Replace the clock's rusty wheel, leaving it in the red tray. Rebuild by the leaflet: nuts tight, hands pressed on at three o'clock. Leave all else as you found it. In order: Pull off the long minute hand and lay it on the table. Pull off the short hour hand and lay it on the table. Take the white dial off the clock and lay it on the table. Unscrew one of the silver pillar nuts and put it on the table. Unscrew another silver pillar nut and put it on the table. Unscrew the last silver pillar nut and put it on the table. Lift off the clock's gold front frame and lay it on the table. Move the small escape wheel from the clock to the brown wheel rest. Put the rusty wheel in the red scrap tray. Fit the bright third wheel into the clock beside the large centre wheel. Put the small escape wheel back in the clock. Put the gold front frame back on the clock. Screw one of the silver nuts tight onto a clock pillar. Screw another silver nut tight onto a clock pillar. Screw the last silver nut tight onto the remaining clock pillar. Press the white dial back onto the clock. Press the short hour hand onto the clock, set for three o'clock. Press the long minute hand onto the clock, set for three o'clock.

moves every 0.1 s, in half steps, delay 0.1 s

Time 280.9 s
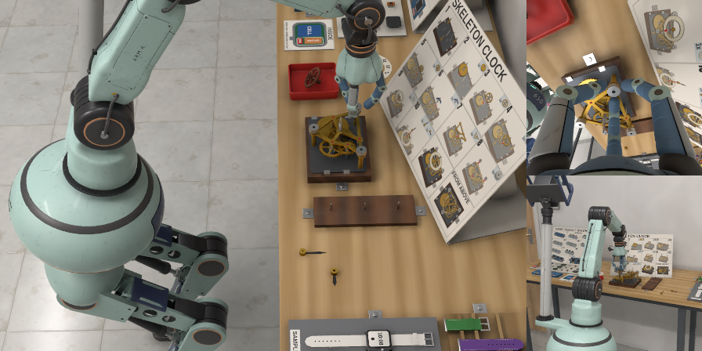C548 R538805570501600499580499440025t500479647i518510647m482510647e458711560

R500502500502382501500
R500500500502384501500
R500500500500384500500
R500500500500382500500
R500500500500382500500
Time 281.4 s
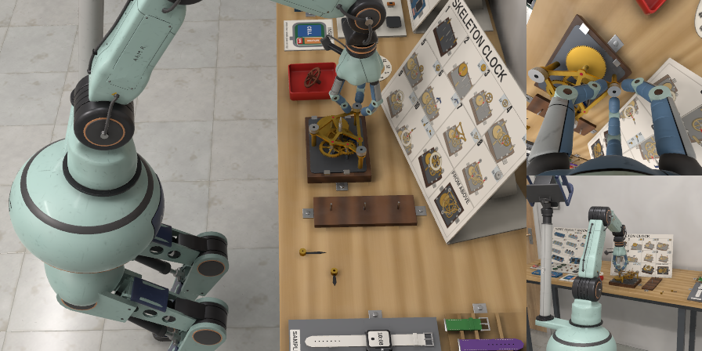C548 R538806570501600500589499546025t500479647i518510647m482510647e458711560

R500500500500384500500
R500500500500384500500
R500500500500382500500
R500500500500382500500
R500500500500382500500
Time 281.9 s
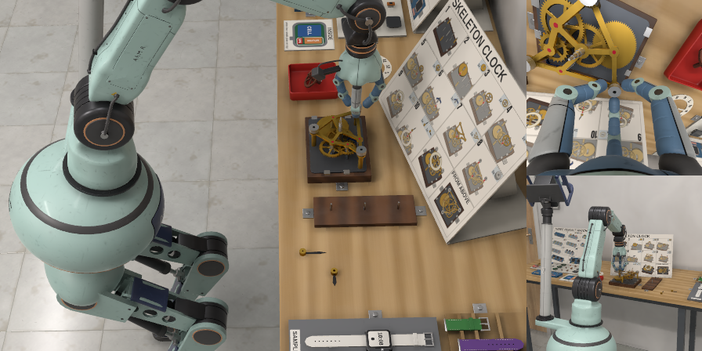C548 R538806570501600500496500600025t500479647i518510647m482510647e458711560

R500500500500384500500
R500500500500384500500
R500500500500384500500t500505500i495497500m504498500
R500500500500384500500
R500500500500390500500t500505500i495497500m504497500
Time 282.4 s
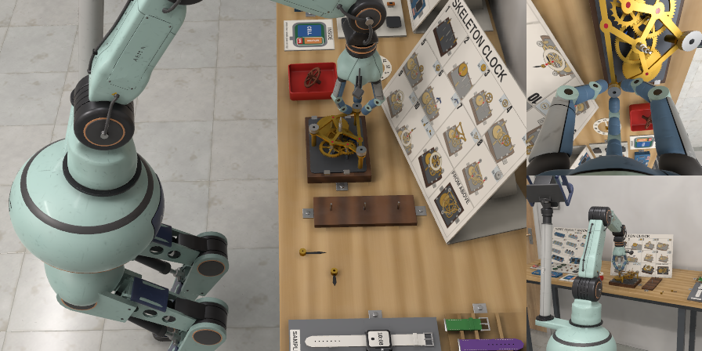C548 R538806570500600500409501541019t500483647i515509647m485509647e458711560

R500500500500432500500t500505500i495497500m504497500
R500500500500476500500t500500499i497498500m501500500
Rt500504498i494496497m506498497
Rt500508496i489493493m512495494
R500500500500510500500i490493493
